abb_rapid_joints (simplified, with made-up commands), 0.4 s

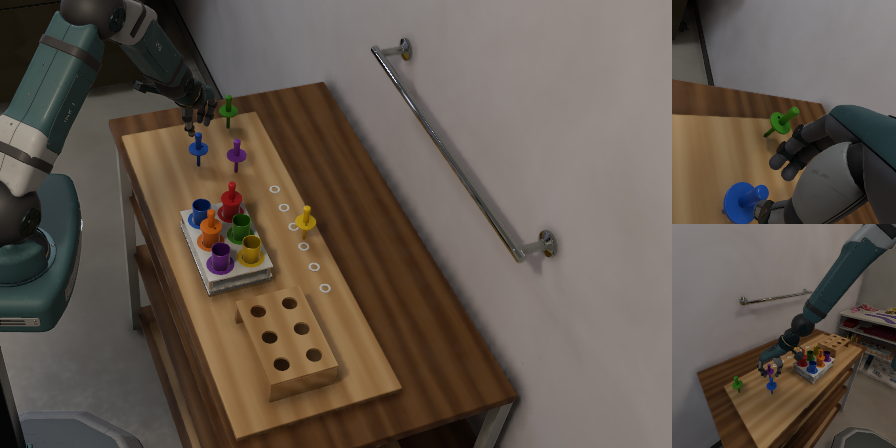R joints -60 44 104 -5 0, 347 524 937, -1 0 -100, 51 86 0, 31, tips 15 24 124, 24 70 125, 7 70 125. Torso joints 724. Base. Camera 388 -1052 2302, 13 68 -72, 99 -8 10
MoveAbsJ [-59.8,44.1,103.6,-4.6,0.4], v10, fine, tool0;
g_MoveTo 30.5;
Set_thumb [15.5,24.1,124.1];
Set_index [24.2,69.8,125.4];
Set_middle [6.5,69.6,125.0];
Set_torso [724.1];
Set_base [0.0,0.0,0.0];

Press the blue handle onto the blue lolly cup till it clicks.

MoveAbsJ [-59.8,47.1,102.9,-7.2,-0.2], v60, fine, tool0;
g_MoveTo 22.3;
Set_thumb [15.5,28.1,124.1];
Set_index [24.2,64.8,125.4];
Set_middle [6.5,65.6,125.0];
Set_base [-0.1,0.0,0.0];
